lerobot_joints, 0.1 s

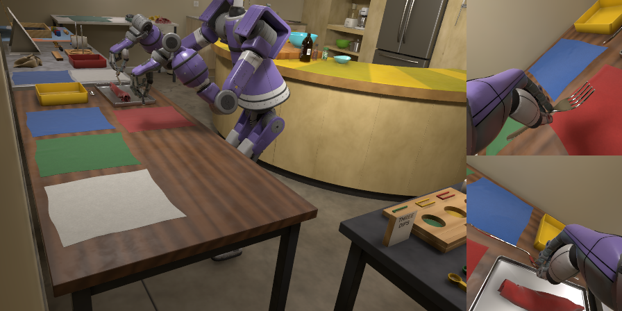R joints 61 33 -24 115 29 -103 38, 527 -202 1031, 0 0 -100, 99 -10 0, 0, tips 15 40 124, 24 55 125, 6 54 124, -10 43 56. L joints 54 15 -14 116 21 -105 12, 517 142 1015, 1 -1 -100, -98 20 -1, 3, tips 15 -37 125, 24 -55 125, 7 -56 126, -10 -41 60. Torso joints 471. Base. Camera 872 1504 1409, -45 -79 -41, -89 46 8
{"right_j1.pos": 61.0, "right_j2.pos": 32.9, "right_j3.pos": -24.3, "right_j4.pos": 115.0, "right_j5.pos": 28.7, "right_j6.pos": -103.5, "right_j7.pos": 37.6, "right_grip.pos": 0, "right_thumb_x.pos": 15.1, "right_thumb_y.pos": 39.5, "right_thumb_z.pos": 123.9, "right_index_x.pos": 23.9, "right_index_y.pos": 54.5, "right_index_z.pos": 124.6, "right_middle_x.pos": 6.2, "right_middle_y.pos": 54.2, "right_middle_z.pos": 124.4, "right_ring_x.pos": -10.0, "right_ring_y.pos": 43.0, "right_ring_z.pos": 55.7, "left_j1.pos": 53.5, "left_j2.pos": 15.1, "left_j3.pos": -13.6, "left_j4.pos": 116.1, "left_j5.pos": 21.4, "left_j6.pos": -104.9, "left_j7.pos": 12.5, "left_grip.pos": 3, "left_thumb_x.pos": 15.0, "left_thumb_y.pos": -37.1, "left_thumb_z.pos": 125.1, "left_index_x.pos": 23.6, "left_index_y.pos": -55.1, "left_index_z.pos": 125.3, "left_middle_x.pos": 7.0, "left_middle_y.pos": -55.8, "left_middle_z.pos": 125.8, "left_ring_x.pos": -9.9, "left_ring_y.pos": -41.3, "left_ring_z.pos": 60.2, "t1.pos": 471.2, "forward.pos": 0.0, "left.pos": 0.0, "turn_left.pos": 0.0}

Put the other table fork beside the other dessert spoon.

{"right_j1.pos": 60.8, "right_j2.pos": 33.1, "right_j3.pos": -24.0, "right_j4.pos": 114.8, "right_j5.pos": 29.0, "right_j6.pos": -103.1, "right_j7.pos": 37.5, "right_grip.pos": 0, "right_thumb_x.pos": 14.7, "right_thumb_y.pos": 46.2, "right_thumb_z.pos": 121.4, "right_index_x.pos": 22.5, "right_index_y.pos": 50.5, "right_index_z.pos": 123.5, "right_middle_x.pos": 6.0, "right_middle_y.pos": 51.5, "right_middle_z.pos": 123.2, "right_ring_x.pos": -10.0, "right_ring_y.pos": 43.0, "right_ring_z.pos": 55.6, "left_j1.pos": 53.8, "left_j2.pos": 14.9, "left_j3.pos": -14.0, "left_j4.pos": 115.8, "left_j5.pos": 21.1, "left_j6.pos": -105.0, "left_j7.pos": 12.6, "left_grip.pos": 0, "left_thumb_x.pos": 15.4, "left_thumb_y.pos": -43.2, "left_thumb_z.pos": 123.6, "left_index_x.pos": 23.0, "left_index_y.pos": -52.2, "left_index_z.pos": 124.3, "left_middle_x.pos": 6.4, "left_middle_y.pos": -53.0, "left_middle_z.pos": 124.6, "left_ring_x.pos": -9.9, "left_ring_y.pos": -41.3, "left_ring_z.pos": 60.1, "t1.pos": 471.2, "forward.pos": -12.2, "left.pos": 13.8, "turn_left.pos": 1.8}
